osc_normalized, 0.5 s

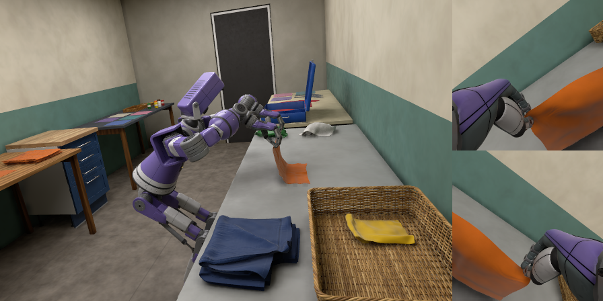R 576 -185 194, 26 0 -97, 97 -1 26, 0, tips 14 49 121, 21 55 125, 4 55 125, -13 52 121. L 577 60 195, 26 0 -97, -97 0 -26, 0, tips 16 -45 121, 21 -58 125, 4 -55 123, -13 -53 122. Base. Camera 693 -1604 608, -23 93 -28, 97 20 -12

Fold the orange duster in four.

[-0.204, 0.002, -0.136, -0.006, 0.067, 0.000, 1.00, 0.000, 0.000, 0.000, 0.000, 0.000, 0.000, 0.000, 0.000, 0.000, 0.000, 0.000, 0.000, -0.204, 0.001, -0.137, 0.000, 0.064, -0.001, 1.00, 0.000, 0.000, 0.000, 0.000, 0.000, 0.000, 0.000, 0.000, 0.000, 0.000, 0.000, 0.000, 0.000, 0.000, 0.000]
